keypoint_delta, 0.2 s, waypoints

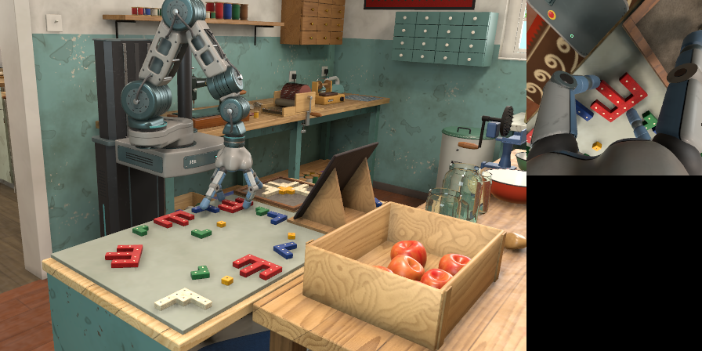R -71 476 1375, 0 100 0, 80 0 -60, 72, tips 0 -45 157, 124 0 139, 0 46 158, -124 0 139. Base. Camera 507, 1 28 96, 100 -3 0

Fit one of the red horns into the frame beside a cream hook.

R500499500513500490487500510t500505498i494500505m500489497r506500505 B500500500
